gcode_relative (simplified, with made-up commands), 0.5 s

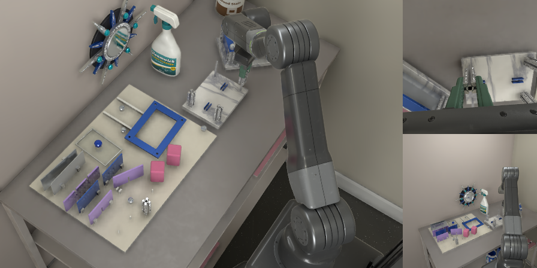R 518 -425 119, 0 1 -100, -3 100 1, 19. Base. Camera 78 642 1445, 26 -49 -83, -82 -57 8

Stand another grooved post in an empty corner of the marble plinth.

G91 G1 X-0.4 Y0.4 Z-37.0 A0.0 B0.0 C0.0 S0.0
